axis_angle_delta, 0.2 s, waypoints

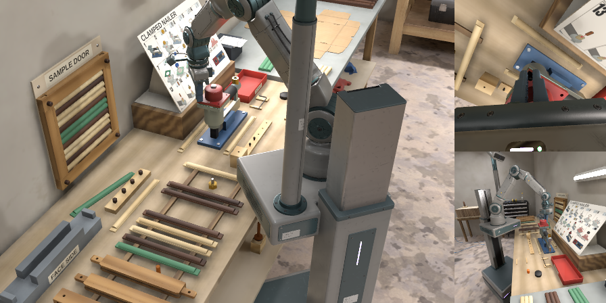R 490 243 190, 0 0 -100, 100 -7 0, 7. Base. Camera -1114 654 1179, 77 -24 -59, -31 -95 -1

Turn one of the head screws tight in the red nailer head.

position: 0.2 0.0 0.0; rotation: 0.00 0.00 -1.00 28.5; gripper: 0.0
base: 0.0 0.0 0.0
